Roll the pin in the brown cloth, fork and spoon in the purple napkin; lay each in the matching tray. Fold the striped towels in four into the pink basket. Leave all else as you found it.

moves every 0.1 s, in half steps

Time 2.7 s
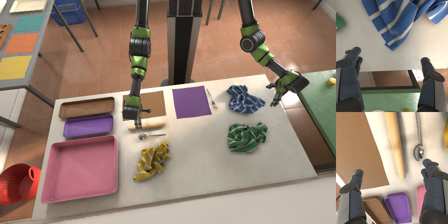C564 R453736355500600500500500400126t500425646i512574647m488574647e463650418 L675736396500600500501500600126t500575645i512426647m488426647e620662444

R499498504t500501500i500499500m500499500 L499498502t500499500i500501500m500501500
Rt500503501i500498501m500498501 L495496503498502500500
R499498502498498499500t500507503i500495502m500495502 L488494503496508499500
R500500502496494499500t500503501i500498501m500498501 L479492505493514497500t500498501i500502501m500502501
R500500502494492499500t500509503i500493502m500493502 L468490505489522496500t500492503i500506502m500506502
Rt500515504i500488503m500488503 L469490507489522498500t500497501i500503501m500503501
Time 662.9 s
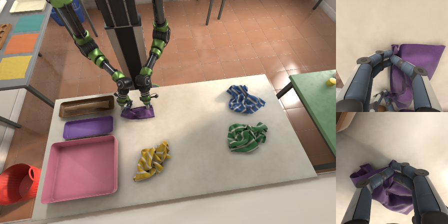C564 R423761389504600507552492585000t500495642i512507644m488507645e369682457 L460760392498600507514507401000t500505643i512493646m488494645e488680483

hold
R500500502 L500500504
R500494502498498502500 L500496504500500498500
R498486502496496504500t500508497 L500488504498500498500
R498476502495494507500 L500478504496500498500
R496470502495492507500i500493498 L500472504496500498500
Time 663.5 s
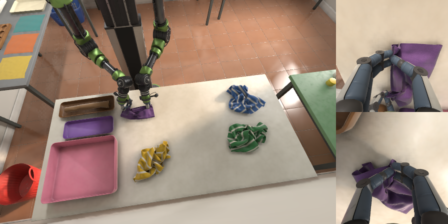C564 R423758389501600505550495586000t500495642i512508645m488507645e369682458 L460758392499600506514506401000t500505643i512494646m488494645e489680484

R496468502494490505500 L502470504496500498500
R494470501496488502500t500508496m500492497 L502472504496500498500
R494470499496488500500 L502472500496500498500
R491472495498486498500t500509496i500492497 L502472500496500498500
R491472493498484498500 L504470498
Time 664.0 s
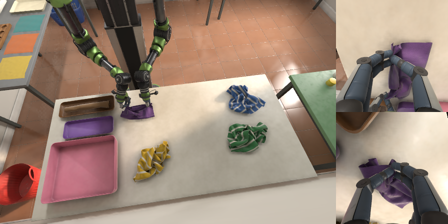C564 R422752389500600502542498591000t500495643i512507645m488507645e366681460 L461752392500600503515503401000t500505643i512494646m488494645e490680486

R489472489498480498500 L504472498496500500500
R489472489498480500500 L505472493
R489472487498478500500 L505474493
R487472485498476500500 L505472491498500500500
R486474483498474500500 L505474491498500498500
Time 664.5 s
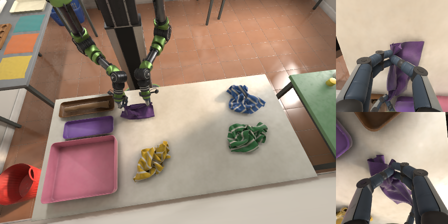C564 R419746385500600501527499596000t500495643i512507645m488507645e364681463 L462746391500600501515501401000t500505643i512494646m488494645e490680488

R486476483498476498500 L505476490
R489482485498480500500 L505480491
R491486489498484500500 L505486493
hold
hold
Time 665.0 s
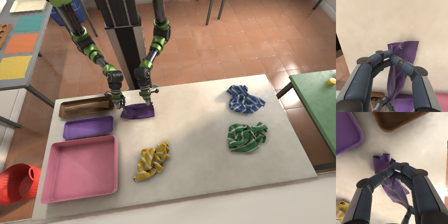C564 R417743383500600500515500599000t500495643i512507645m488507645e364680465 L463743389501600501514501401000t500505643i512494646m488494645e489680487

hold
hold
R500494496500496500500 L500492498
R501488490500494500500 L503486492
R500480482500490498500 L506478481
R502474474500486500500 L508472475498500502500
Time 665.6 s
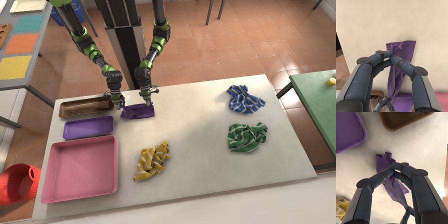C564 R417741380500600500511500599000t500495643i512507645m488507645e364681464 L464741387500600501515501401000t500505643i512494646m488494645e488680486

R501470468500484500500 L509470469
R503470464500484500500 L511470465
R505476461500484500500 L511476461
R504482459500486500500 L510480459
R504486457500486500500 L510486459
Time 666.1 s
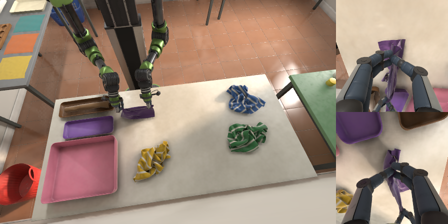C564 R418736372500600500499500600000t500495643i512507645m488507645e368681461 L466736379499600500514500401000t500505643i512494646m488494645e486681480

R504488455498488500500 L510488457
R506492453500488500500 L510492455
R506492453500490500500 L510492453
R508494451500492498500 L510494453
R508496451498492498500 L510496453
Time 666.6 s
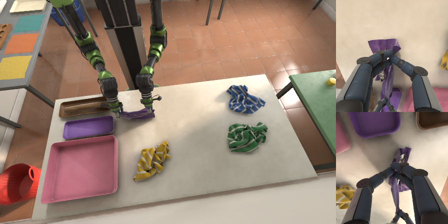C564 R420735362500600501492499600000t500495643i512507645m488507645e373682454 L468734369500600500515500401000t500505643i512494646m488494645e483682472

R508498451498494500500 L510498453
R506500455500494500500 L508500453
R506504455500494500500 L508504455
R506508455 L508508453
R506516455498496500500 L508514455
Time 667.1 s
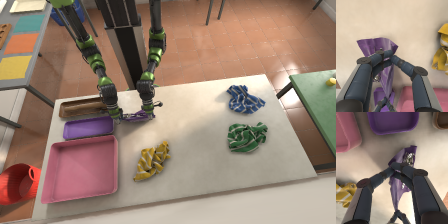C564 R421736352500600501487499599000t500495643i512507645m488507645e377681446 L470735358500600500515500401000t500505643i512494646m488494645e481681462

R506518453498496500500 L508520455
R506522455 L508522457
R506524459 L508524459
R507526461 L507524461
R505528465 L505526463
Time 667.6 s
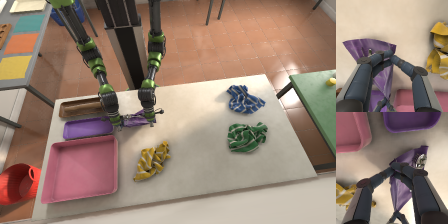C564 R422741342500600500486500599000t500495643i512507645m488507645e381680438 L471741349500600500514500401000t500505643i512494646m488494645e480680453

R505528465 L505530467
R505532469 L505532469
R505536471 L503536472
R506538473 L503538472
R504540474 L504540474
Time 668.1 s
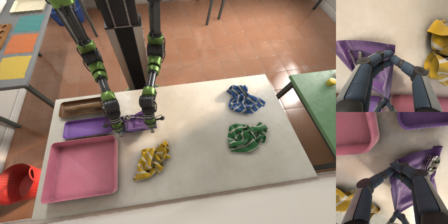C564 R424748336500600500486500599000t500495643i512507645m488507645e384678431 L472747343500600500515500401000t500505643i512493646m488494645e480679445

R504540474 L504540474
R504540476 L504540476
R502536480 L504538480
R501530484 L503530484
R501522488 L501522490
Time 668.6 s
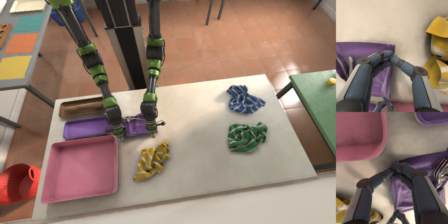C564 R424757331500600500486500599000t500495643i512507645m488507645e387676424 L473756337500600500515500401000t500505643i512493646m488494645e479676438

hold
L500504498
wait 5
Lm500508497
Rt500505498i500495498m500494498 Lt500495498i500505498m500505498
Rt500496501i500502500m500501500 Lt500503501i500498500m500497500
Rt500491502i500506501m500506501 Lt500509502i500493501m500493501
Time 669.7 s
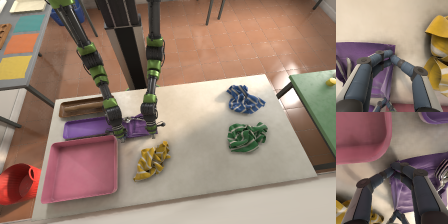C564 R424758330500600500486500599000t500494643i512508645m488507646e388675423 L473758336500600500515500401000t500506643i512493645m488493645e479676436

Rt500490503i500507501m500507501 L500498504t500510503i500493501m500492502
Rt500489502i500509501m500509501 L500498504500500498500t500511502i500491501m500491501
Rt500494501i500505501 Lt500506501m500494501
Rm500503500 Li500497500
Rt500497500i500503500m500504500 Lt500503500i500496500m500496500
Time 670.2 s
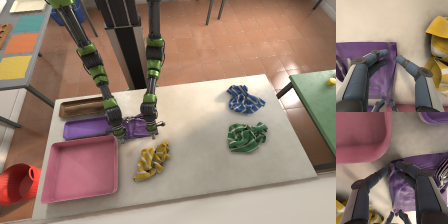C564 R424758330500600500486500599017t500483645i512516647m488516647e388675423 L473757337500600500515500401017t500518646i512484647m488484647e479676437

R500496502502498500500i500503500 L500496502
R500492504t500496500i500504500m500504500 L500494502t500504500i500496500m500496500
R500488504t500496500i500504500m500503500 L498490504i500496500m500496500
R499482506t500496500i500504500m500504500 L499482506t500504500i500496500m500496500
R497466510t500496500i500504500m500504500 L497466512t500504500i500496500m500496500
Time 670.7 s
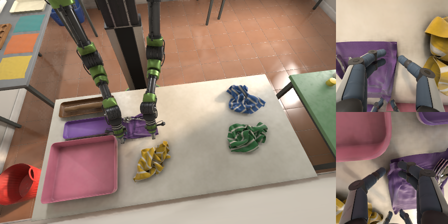C564 R424756330500600501485499599026t500478646i512521647m488521647e387675423 L473756337500600500515500401026t500522646i512479647m488479647e479676437

R496450518t500496500i500504500m500504500 L496452518t500504500i500496500m500496500
R493442531 L493444531
R492448543 L490448541
R488464549 L486464549
R489480553 L485480556
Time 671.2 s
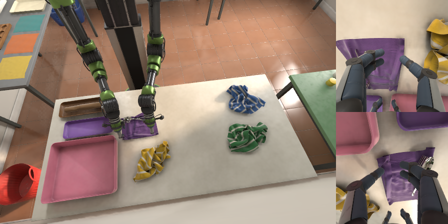C564 R423746338500600501485499599034t500474646i512525647m488525647e384678431 L471746344500600500515500401034t500526646i512475647m488475647e480679446

R487494555 L485494560
R485498560 L484498564
R484500564 L482500570
R482500568 L479500576
R481502574 L477502582
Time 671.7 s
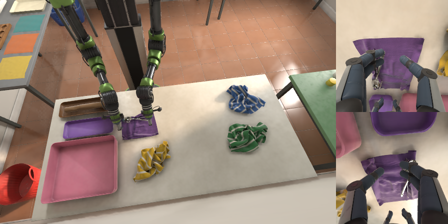C564 R420746350500600501485500599034t500474646i512525647m488525647e379681443 L468746358501600500514500401034t500526646i512475647m488475647e481681459

R479502578 L478502586
R479502580 L476504591
R479502578 L476502589
R482502566 L479502576
R487502551 L485502558
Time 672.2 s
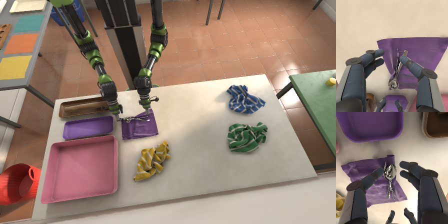C564 R415746366500600501485500599034t500474646i512525647m488525647e371682457 L463747376501600500515500401034t500526646i512475647m488475647e484681475

R493502531 L491502535
hold
L499500506
hold
hold
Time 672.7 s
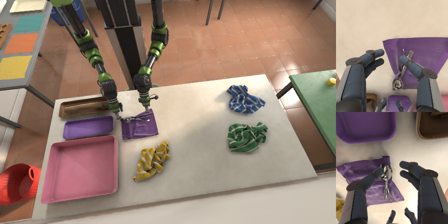C564 R415747368500600501485499599034t500474646i512525647m488525647e370681460 L462747379500600500515500401034t500526646i512475647m488475647e486681478

R505498508t500501500 L502502502
R511500515498502500500i500499500m500499500 L504504502t500499500
R520502524t500504499i500497499m500497499 L508512501t500496499i500503499m500503499
R527506530t500502500i500498500m500498500 L512516501t500498500i500502500m500502500
R529508532t500504499i500497499m500497499 L514522501500500502500t500496499i500503500m500503500
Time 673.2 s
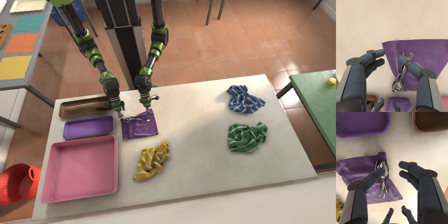C564 R418747372500600500486500599029t500476645i512523646m488523646e369681461 L464749379500600500514500401030t500523645i512477646m488477646e485681478

R529512532t500501500i500499500m500499500 L512524501t500499500
R525516528t500503500i500498500m500498500 L510524501t500497500
R520518522t500499501i500501501m500501501 L506524501t500501500
R516522517i500500501m500500501 L504526502
R511524511 L502526502t500502500
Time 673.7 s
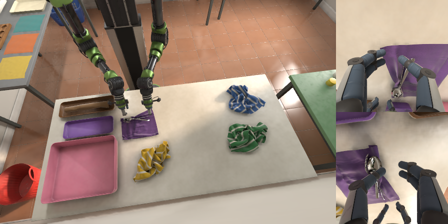C564 R423751377500600500486500599028t500477646i512522647m488522647e368681461 L465755379500600500515500401027t500523645i512478646m488478646e485681478

R507528507 L500526502
R502532504 L500524502
R500530502 L500522502
R500524502 L500516502
R500514502
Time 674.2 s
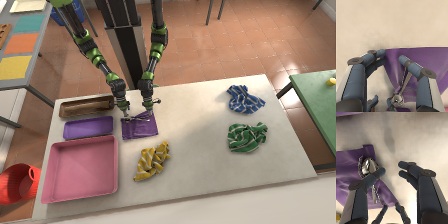C564 R424757377500600500486500599028t500477646i512522647m488522647e368681460 L466759379499600500515500401028t500523645i512478646m488478646e485681477

hold
hold
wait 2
L500502502
L500504502
L500506500
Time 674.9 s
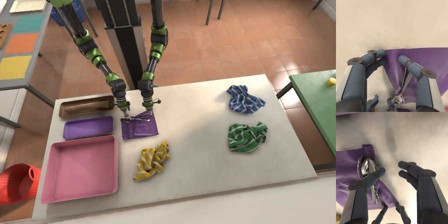C564 R424758377500600500486500599028t500477646i512522647m488522647e368681460 L466760379500600500515500401028t500523645i512478646m488478646e485681477

L498506502
Lm500499500
hold
L500504502t500497500i500503500m500502500
Lt500492498i500506499m500506499
Lt500487496i500510497m500510497
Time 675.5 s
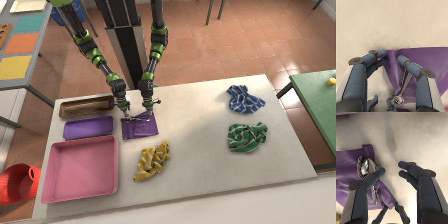C564 R424758377500600500486500599028t500477646i512522647m488522647e368681460 L465760379500600500515500401020t500519644i512482646m488482645e485681476

Lt500487495i500510497m500511497
Lt500491497i500508498
Lt500497500i500504500m500504500
L500500502502500500500t500501502i500501501m500500501
L498502502t500503502i500499501
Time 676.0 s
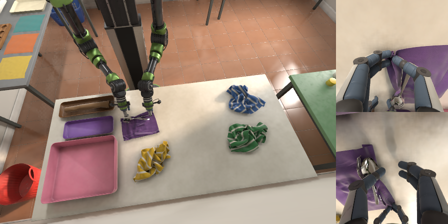C564 R424758377500600500486500599028t500477646i512522647m488522647e368681460 L466761379500600501515501401002t500510642i512491644m488490644e485681476

L500504502t500504502i500497502m500497502
L500506502t500506503i500495502m500495502
L500504502t500507504i500494503m500494503
L500504502502500500500t500506503i500496502m500495502
R500500502 Lt500506503i500495502m500496502
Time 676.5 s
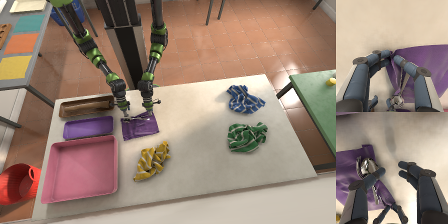C564 R424758377500600500486500599028t500477646i512522647m488522647e368681460 L465760379500600501515501401008t500512644i512488645m488487645e484681476

Lt500504502i500497502
L500504504502500502500t500500501i500501500m500500501
L500504504504500502500t500496499i500504499m500503499
Lt500492497i500508498m500507498
Lt500490496i500509497m500509497
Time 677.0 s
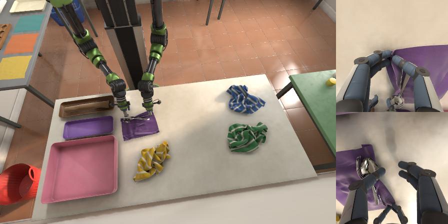C564 R424758377500600500486500599028t500477646i512522647m488522647e368681460 L465761379499600503514503401000t500508642i512492645m488491644e484681475

L500502502502500500500
L500500500502500500500m500505499
Lt500496499
L500502502502500500500t500495498i500505498
L500504502504500500500t500494498m500504499
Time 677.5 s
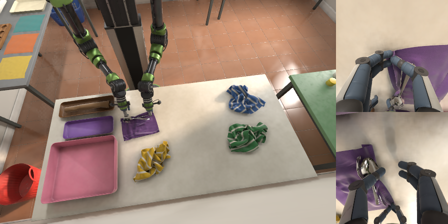C564 R424758377500600500486500599028t500477646i512522647m488522647e368681460 L465761379499600504514504401000t500505642i512493644m488494644e484681474

Li500506498m500505498
L500502502504500502500t500493497i500507498
L500504502504500502500m500506498
L500504502504500502500
L500504502504500500500
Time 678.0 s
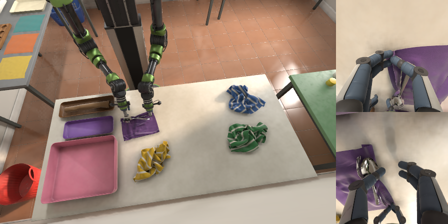C564 R424758377500600500486500599028t500477646i512522647m488522647e368681460 L465761378498600507514507401000t500505642i512494645m488494644e484682473

L500504504504500500500t500493497
Li500507497
hold
hold
hold
R500498498
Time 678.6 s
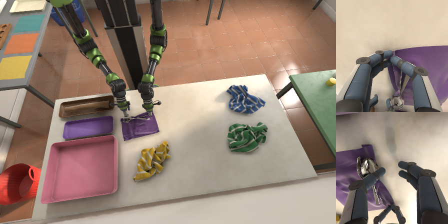C564 R424758377500600500486500599028t500477646i512522647m488522647e368681460 L465761378498600509514509401000t500505642i512494645m488494644e483682472

R502498496
R501498490
R503500486
R502500482
R504498480
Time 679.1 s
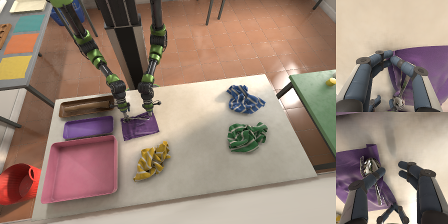C564 R424758374500600500486500599028t500477646i512522647m488522647e370681458 L465761378498600509514509401000t500505642i512494644m488494644e483682472

R504498480
R502500480
R502500480
R502498480
R504498480
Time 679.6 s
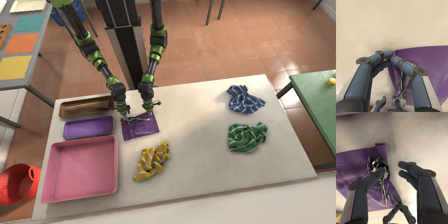C564 R425758370500600500486500599028t500477646i512522647m488522647e372682455 L465761378498600509514509401000t500505642i512494644m488494644e483682472

R504498480
R504500480
R502500482
R501500486
R501498490
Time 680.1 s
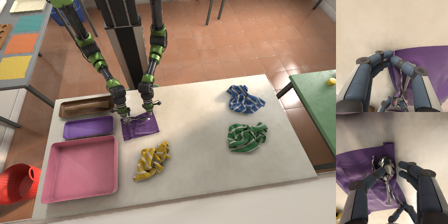C564 R425758366500600500486500599028t500477646i512522647m488522647e375682452 L465761378498600509514509401000t500505642i512494644m488494644e483682472

hold
R500498498498500502500
hold
R500500502
hold
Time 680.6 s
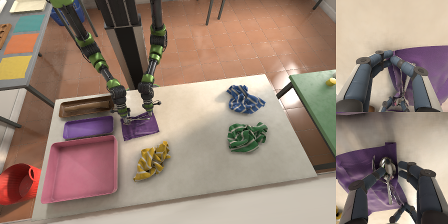C564 R425758365499600499486500599028t500477646i512522647m488522647e375682451 L465761378498600508514509401000t500505642i512494644m488494644e483682472

hold
hold
hold
R498494502500500498500
R496488502
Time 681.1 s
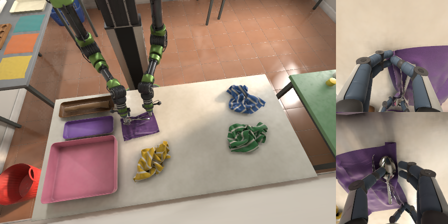C564 R425758365499600499486500599028t500477646i512522647m488522647e375682451 L465761378498600508514509401000t500505642i512494644m488494644e483682472

R492486501
R488486499
R480490498502500500500
R472494497i500501500
R465498495
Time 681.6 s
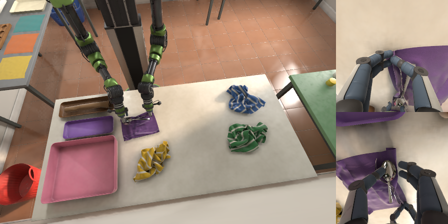C564 R422755364500600500486500599028t500477646i512522647m488522647e374682453 L465761378498600508514509401000t500505642i512494644m488494644e483682472

R463500495
R470500497
R476502498
R484510497
R490518499
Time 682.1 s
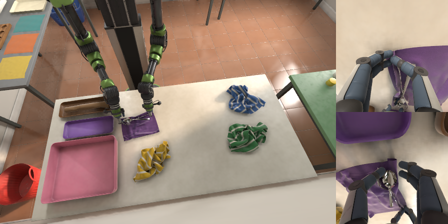C564 R416757364500600501486499599028t500477646i512523647m488522647e373682455 L465761379498600508514509401000t500505642i512494644m488494644e483682472

R494522501
R498520500
hold
hold
R500502502
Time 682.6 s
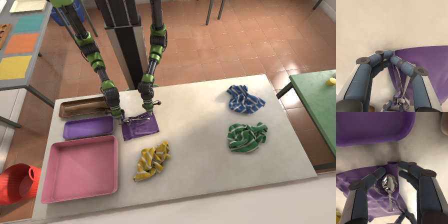C564 R416760363500600500486500599028t500477646i512523647m488522647e373682454 L465761378498600508514509401000t500505642i512494644m488494644e483682472

hold
hold
hold
hold
R500502502
R500504502
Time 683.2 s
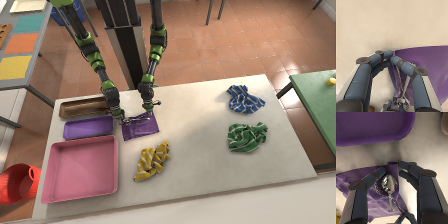C564 R416760363500600500486500599028t500477646i512523647m488522647e373682454 L465761379498600508514509401000t500505642i512494644m488494644e483682472

R500506502
R498508502t500499500
R498506502
Rt500499500i500498500
R498504502
R498504504t500502499i500497499m500497499
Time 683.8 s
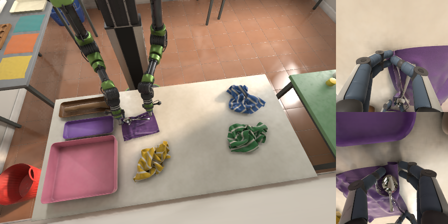C564 R416760363500600500486500599028t500477645i512522647m488522647e373682454 L465761379498600508514509401000t500505642i512494644m488494644e483682472

Rt500505499i500495499m500495499
Rt500509498i500493498m500492498
Rt500513496i500490497m500490497
R498504504t500512496i500490497m500490497
R500502504502500500500i500494498
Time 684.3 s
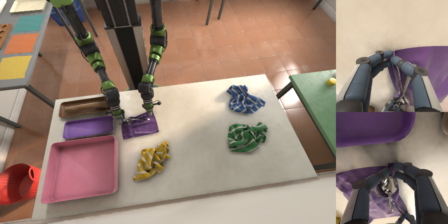C564 R415761364500600500486500599003t500491641i512511644m488511644e373682454 L465761379498600509514509401000t500505642i512494644m488494644e483682472

R500502504t500502500i500498500m500497500
R500502502t500498502i500501501m500500501
R500506502t500497503i500502502m500502502
R500506504t500494503i500503502m500504502
R498506504502500500500t500493503i500504502m500506502
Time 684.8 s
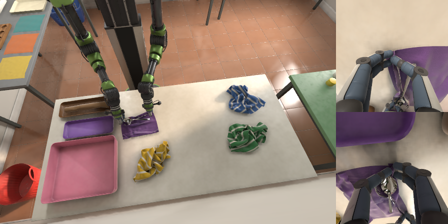C564 R416761364500600501486499599002t500491642i512511644m488510644e373682454 L465761379498600508514509401000t500505642i512494644m488494644e483682472

Rt500492503i500505502m500506502
R498506504t500492504i500505503
R499506506502500502500t500492504m500505503
R499506506t500496502i500502501m500501501
R499506506t500503499i500497499m500495499
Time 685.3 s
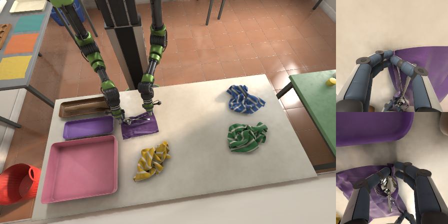C564 R416760364500600502486498599009t500487644i512514646m488514646e373682454 L465761379498600508514509401000t500505642i512494644m488494644e483682472

R498506504504500500500t500509497i500492497m500491497
Rt500510496i500491497m500490497
Rt500508497i500492497m500492497
R498502504502500500500
R498502504502500502500
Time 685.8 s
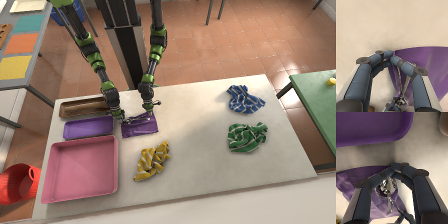C564 R415761364500600504486496599000t500494641i512507644m488507644e374682453 L465761379498600509514509401000t500505642i512494644m488494644e483682472

Ri500496499m500496499
R498504504504500502500t500506498i500495498m500495498
hold
R498506504504500500500i500495498m500494498
R499506506504500500500i500494498
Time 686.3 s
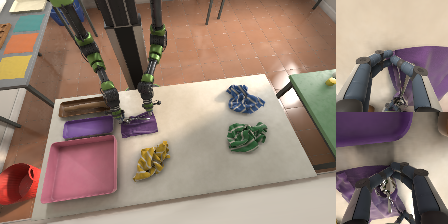C564 R415761365500600505486495599000t500495642i512507644m488507644e374682452 L465761379498600509514509401000t500505642i512494645m488494644e483682472

R499504506504500502500
R499504506506500501500t500506498
Rt500507497
hold
hold
hold
